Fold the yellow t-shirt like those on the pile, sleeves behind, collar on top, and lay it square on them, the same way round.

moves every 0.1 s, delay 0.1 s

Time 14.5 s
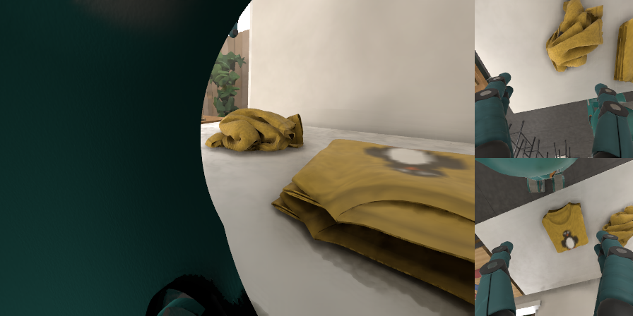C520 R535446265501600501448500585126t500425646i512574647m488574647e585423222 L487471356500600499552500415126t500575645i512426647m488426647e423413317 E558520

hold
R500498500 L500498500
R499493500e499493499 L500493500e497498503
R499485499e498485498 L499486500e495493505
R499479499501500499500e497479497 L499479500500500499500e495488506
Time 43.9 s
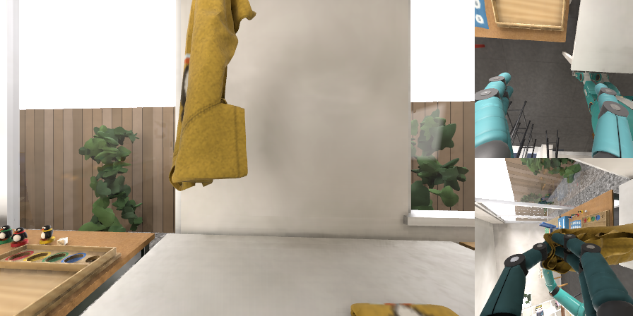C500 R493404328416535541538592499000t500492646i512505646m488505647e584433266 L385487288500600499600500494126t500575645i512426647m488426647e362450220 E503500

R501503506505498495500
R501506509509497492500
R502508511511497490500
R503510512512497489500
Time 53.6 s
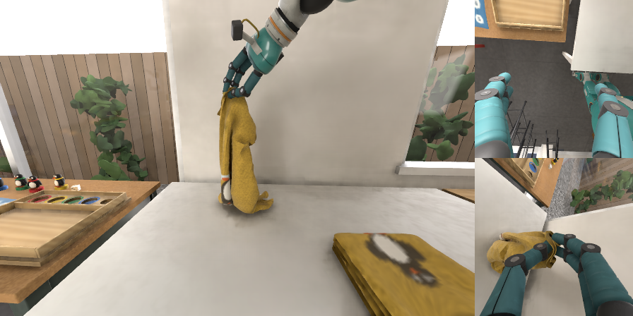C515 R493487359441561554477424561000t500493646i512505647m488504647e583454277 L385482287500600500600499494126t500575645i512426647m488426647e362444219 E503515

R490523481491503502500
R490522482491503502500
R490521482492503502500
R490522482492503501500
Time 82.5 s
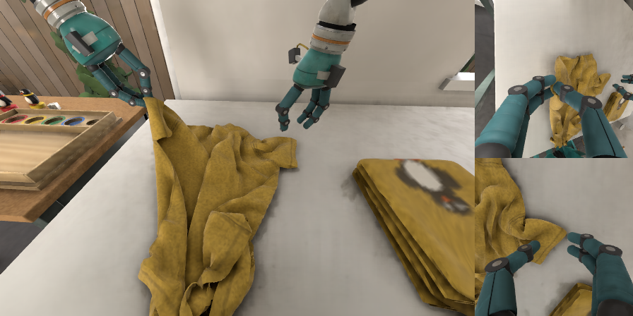C542 R530549335492599508589504545042t500470645i512529646m488529646e585464282 L447537341543590508589456510000t500507646i512495647m488495647e385486271 E503542

R491516503495500495500
R491516503496500495500
R493513502496500496500
R495509501497500497500
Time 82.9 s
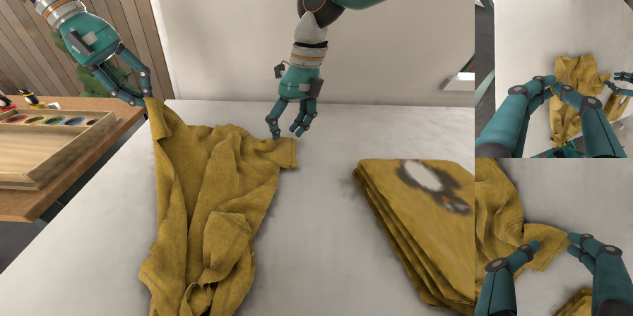C542 R527555336499600501589501545042t500470645i512529646m488529646e575469285 L447537341543590508589456510000t500507646i512495647m488495647e385486271 E503542

R498505500
R499502500
hold
hold
hold
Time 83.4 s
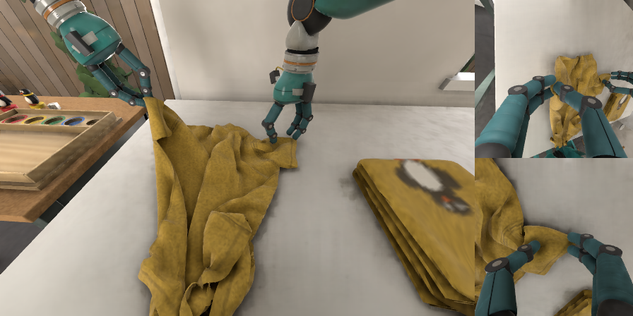C542 R526557336500600500590500545042t500470645i512529646m488529646e573470285 L447537341543590508589456510000t500507646i512495647m488495647e385486271 E503542

R500502500
R500504500
R500505500
R500504501
R501504500
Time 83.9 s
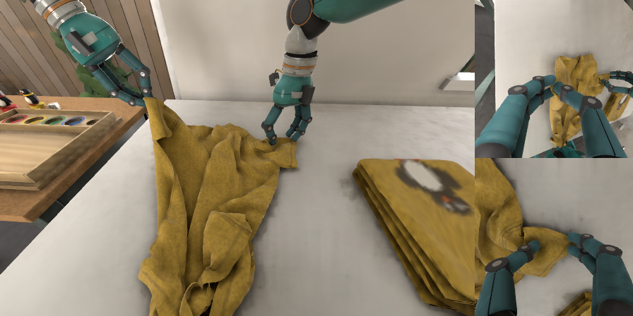C542 R526558336500600500590500545042t500470645i512529646m488529646e573471285 L447537341543590508589456510000t500507646i512495647m488495647e385486271 E503542

R501505500
R500505500
R500505500
R500505500
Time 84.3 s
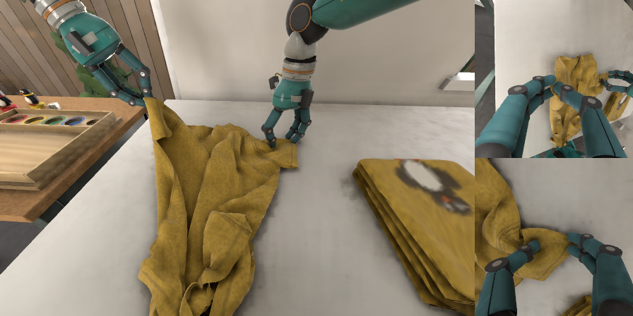C542 R526560336500600500590500545042t500470645i512529646m488529646e572473285 L447537341543590508589456510000t500507646i512495647m488495647e385486271 E503542

R500500500
Rt500500501m500501501
hold
hold
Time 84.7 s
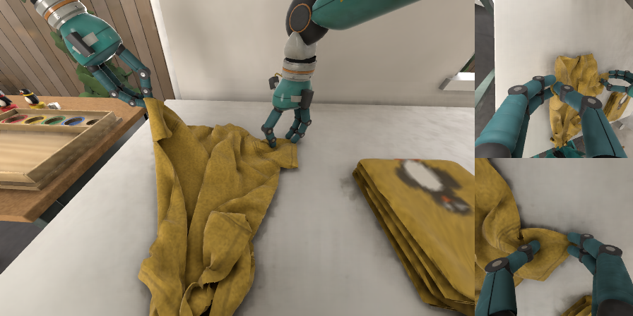C542 R526560336500600500590500545042t500470646i512529646m488529646e572472285 L447537341543590508589456510000t500507646i512495647m488495647e385486271 E503542

hold
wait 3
Rt500506499i500495500m500495500
R500501499t500506500
R500502499
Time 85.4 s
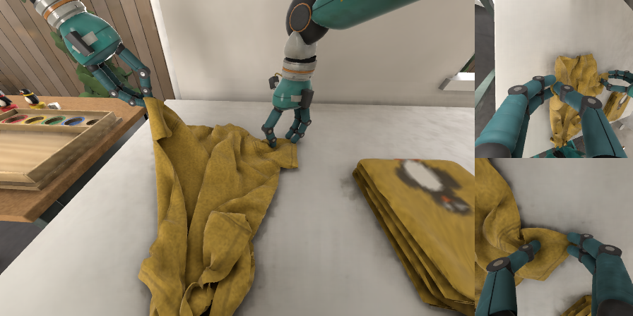C542 R526560336500600500590500545038t500472646i512527646m488527647e572472285 L447537341543590508589456510000t500507646i512495647m488495647e385486271 E503542

R500502500t500505500i500495500m500495500
Rt500505500i500496500m500495500
Rt500505500i500496500
Rt500505500i500496500m500496500
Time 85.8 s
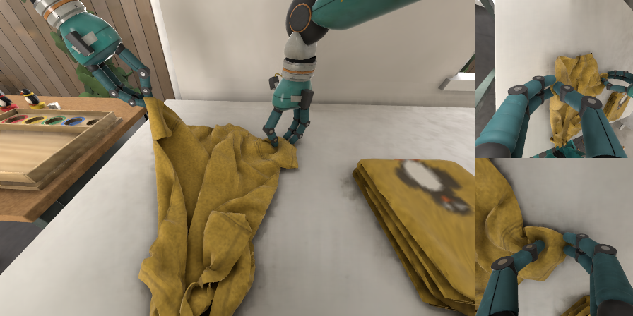C542 R526560336500600500590500545026t500478646i512521646m488522646e572473285 L447537341543590508589456510000t500507646i512495647m488495647e385486271 E503542

Rt500505500i500496500m500496500
Rt500505500i500496500m500496500
Rt500505500i500496500m500496500
Rt500505500i500496500m500496500
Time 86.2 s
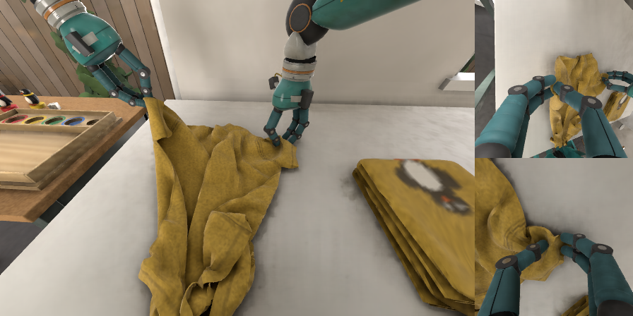C542 R526560336500600500590500545017t500484645i512517646m488517646e572473285 L447537341543590508589456510000t500507646i512495647m488495647e385486271 E503542

Rt500505500i500496500m500496500
Rt500505500i500495500m500496500
R501503500t500505500m500496500
Rt500505500i500495500m500496500
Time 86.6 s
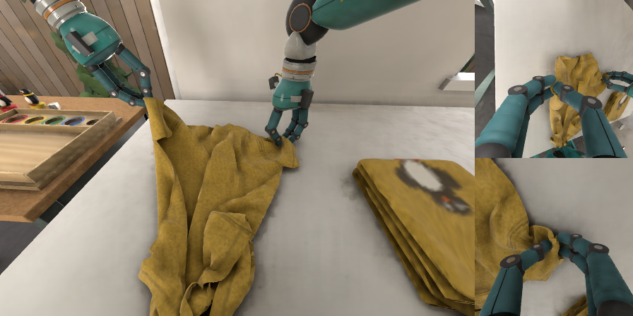C542 R526560336500600500590500545006t500489645i512512647m488513646e572473285 L447537341543590508589456510000t500507646i512495647m488495647e385486271 E503542

R500502500t500505500i500495500m500496500
Rt500505500i500495500m500496500
Rt500505500i500494500m500496501
Rt500500499i500494499m500496500
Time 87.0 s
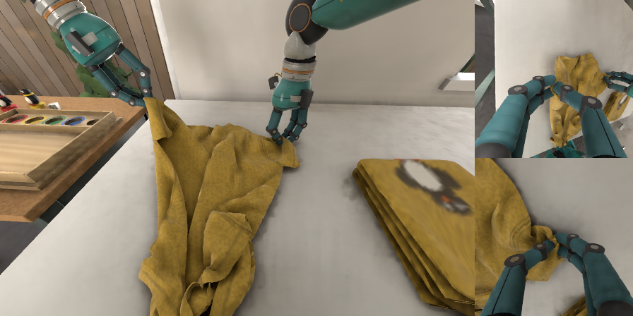C542 R526560336500600500590500545000t500493646i512509648m488510647e572473285 L447537341543590508589456510000t500507646i512495647m488495647e385486271 E503542

Rt500500499i500493499m500495500
R501502500t500500499i500492498m500493499
Ri500492499
Rm500494500
Rt500502499i500497498m500494499
Rt500507497i500493496m500495497
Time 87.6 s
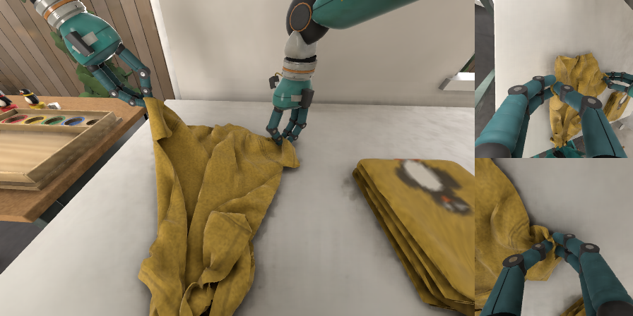C542 R526560336500600500590500545000t500489646i512505648m488505648e572472285 L447537341543590508589456510000t500507646i512495647m488495647e385486271 E503542

Rt500517492i500485493m500488494
Rt500525486i500479489m500482490
Rt500527484i500477488m500480489
hold
Rt500526485
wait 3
R501495499501500502500 L501500500501501500500
R503486498502500505500 L503499499502502500500
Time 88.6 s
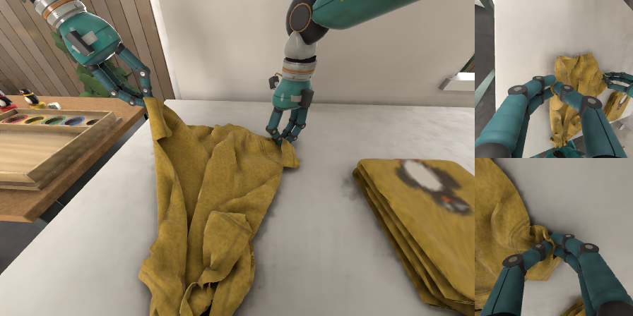C542 R526560336500600500590500545000t500490646i512504647m488504646e574472285 L447537341543590508589456509000t500507646i512495647m488495647e385486271 E503542

R505475498504500508500 L504496498503503501500
R505468497505500510500 L505494497504504501500
R506466496505500510500 L506493497505506500500
R507467495504500510500 L506492497506507499500
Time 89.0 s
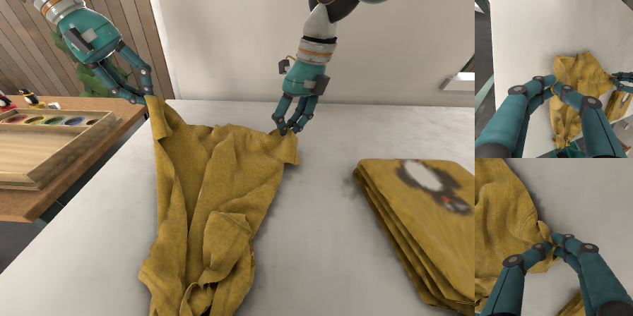C542 R528548335488599506589508545000t500490646i512504647m488504646e587464281 L449535340543590510590457502000t500507646i512495647m488495647e384485270 E503542

R507467495504501510500 L505488497507507499500
R508467494503502509500 L505484495507508499500
R508466493503502509500 L506481493507508498500
R508467493503501509500 L505478493507508498500
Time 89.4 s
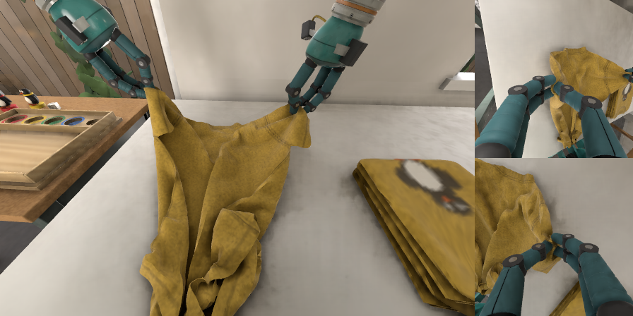C542 R531534332474596513588518544000t500490646i512504647m488504646e600458274 L451529338546588514589456488000t500507646i512495647m488495647e381484268 E503542

R508467493503501509500 L505475492507509498500
R508468492503501509500 L505472491507509498500
R509468492503502508500 L504471490506508498500
R509468492503502508500e520486480 L504469491507508498500
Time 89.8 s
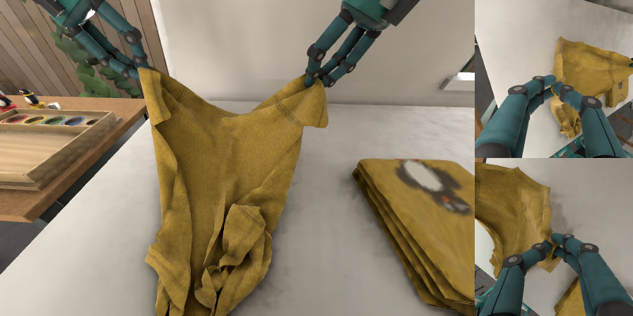C542 R534519329462591518586527544000t500490646i512504647m488504646e610453266 L453518335550585518585455472000t500507646i512495647m488495647e378480266 E503542

R508467492503501509500 L504468491507509498500
R508467491503501509500 L504468490507509498500
R508467491504502509500 L504467490507509498500
R507468491504501508500 L503469490507508499500
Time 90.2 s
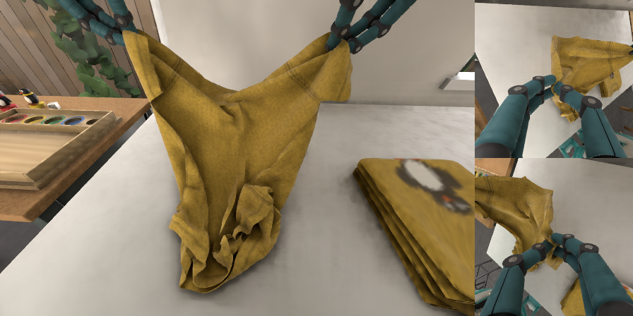C542 R537504325452584524583535543000t500490646i512504647m488504646e618448256 L455503331555581520579457457000t500507646i512495647m488495647e375475264 E503542

R507468491504500506500 L503470490507507499500
R506467492506498504500 L503470491507506498500
R505466491507497502500 L502470491508505499500
R505467491508496501500 L502470490509505499500
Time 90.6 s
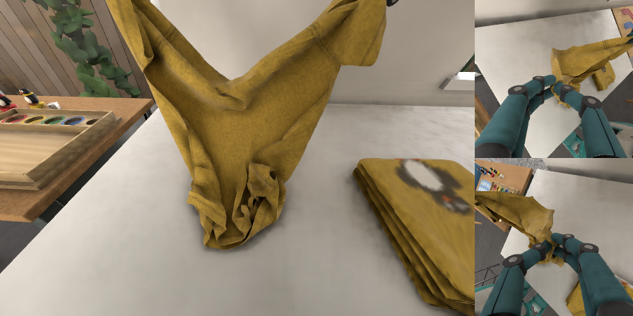C542 R540490322445578530580538547000t500490646i512504647m488504646e623444248 L456490327559577523573461445000t500507646i512495647m488495647e373470262 E503542

R505467491508496500500 L502469490509505499500
R505467490508495500500e506488482 L502469490508505499500
R505467490509495500500e506488481 L502469490508505499500
R504467490509496500500e505490483 L501468490508504499500
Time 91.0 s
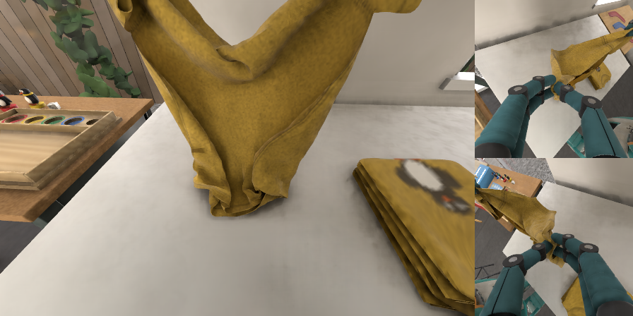C542 R542476317443574536576531557000t500490646i512504647m488504646e626440240 L457476322562573529569468435000t500507646i512495647m488495647e371466260 E503542

R504469490508496500500e505492484 L501470489508504499500
R504466490508495501500 L501466489509504499500
R503467489508495501500 L501467489508504499500
R503468489508496500500 L500467489508505499500
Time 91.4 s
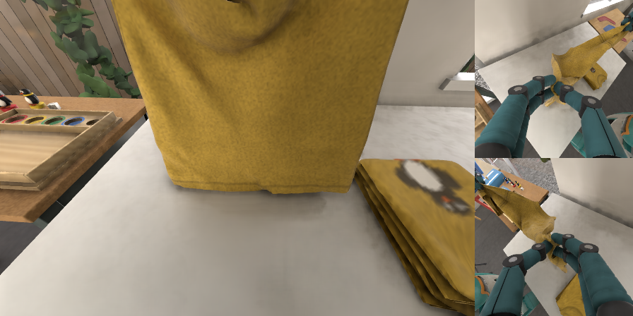C542 R543463314440569541573525564000t500490646i512504647m488504646e627437235 L458464319564569534565475428000t500507646i512495647m488495647e370462259 E503542

R503468489508496500500 L500467489508505499500
R503468489508496500500 L500467489508504499500
R503469489509496500500 L500467489508504499500
R503471489508496500500 L499469490508504499500
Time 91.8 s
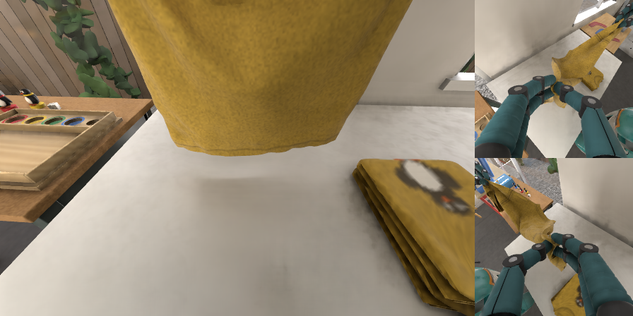C542 R545447308438563546568515572000t500490646i512504647m488504646e629435227 L458448313568563538559485421000t500507646i512495647m488495647e370456257 E503542

R502477492506497500500 L499474492506503499500
R501482495504498500500 L499481494505502499500
R500491497502499500500 L500490497
hold
